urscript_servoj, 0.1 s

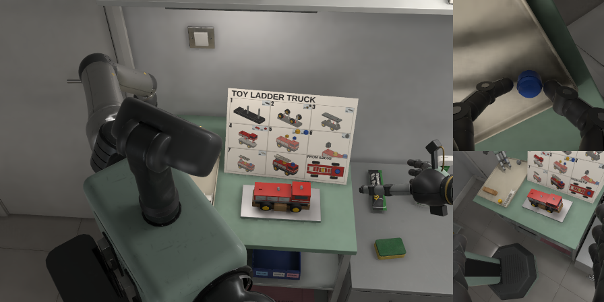R joints 90 49 -68 93 -74 40 159, 549 -107 511, -9 78 -61, 97 -8 -24, 126, tips 0 -75 145, 23 74 147, 0 74 147, -23 74 147. L joints 62 77 -118 63 -36 16 9, 316 693 23, 0 0 -100, -22 98 0, 31, tips 0 25 145, 23 -103 129, 0 -23 146, -23 -103 129. Torso joints 908. Base. Camera -109 -486 1443, 34 54 -77, 83 -56 -3
servoj([1.5644, 0.8600, -1.1851, 1.6168, -1.2869, 0.6926, 2.7710]) # right
rq_move(0) # right
set_thumb([0.000, -0.075, 0.145]) # right
set_index([0.023, 0.074, 0.147]) # right
set_middle([0.000, 0.074, 0.147]) # right
set_ring([-0.023, 0.074, 0.147]) # right
servoj([1.0888, 1.3467, -2.0578, 1.1056, -0.6369, 0.2787, 0.1494]) # left
rq_move(193) # left
set_thumb([0.000, 0.025, 0.145]) # left
set_index([0.023, -0.103, 0.129]) # left
set_middle([0.000, -0.023, 0.146]) # left
set_ring([-0.023, -0.103, 0.129]) # left
set_torso([0.908])
set_base([0.000, 0.000, 0.0000])

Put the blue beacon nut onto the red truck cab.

rq_move(209) # left
set_thumb([0.000, 0.020, 0.145]) # left
set_index([0.023, -0.103, 0.130]) # left
set_middle([0.000, -0.019, 0.146]) # left
set_base([0.000, 0.000, -0.0004])
